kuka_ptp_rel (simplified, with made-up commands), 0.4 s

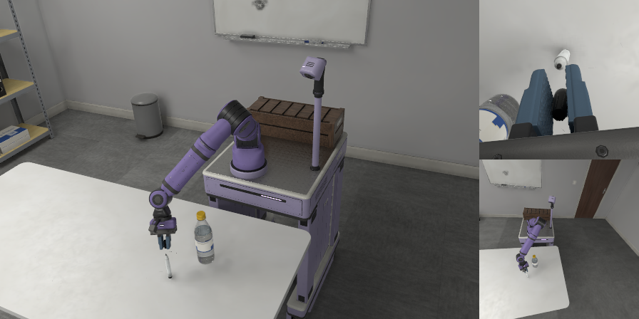R joints -25 50 -45 103 -98 -46 -96, 909 -102 993, 36 21 -91, 47 -88 -1, 16. Camera 1875 779 2128, -75 -41 -52, -45 89 -5

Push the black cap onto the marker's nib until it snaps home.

PTP_REL {A1 -0.53, A2 1.16, A3 -0.38, A4 -2.24, A5 -1.97, A6 -0.35, A7 3.24}
GRIP(0.5)
